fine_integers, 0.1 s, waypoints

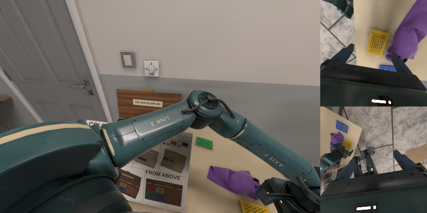R 332 -401 415, 0 0 -100, -34 -94 0, 110. L 398 -148 69, 0 0 -100, 91 41 0, 108. Base. Head 40 33. Camera 97 57 548, 64 54 -55, 64 -77 0
33223,-40057,41500,-30901,5422,41,11000,39830,-14795,6945,17099,26324,46,10802,0,0,0,6988,5769

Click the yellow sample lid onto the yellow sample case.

33229,-40005,41533,-30919,5425,71,11000,40059,-14601,6245,17103,26317,46,7802,21,-45,0,6963,5761
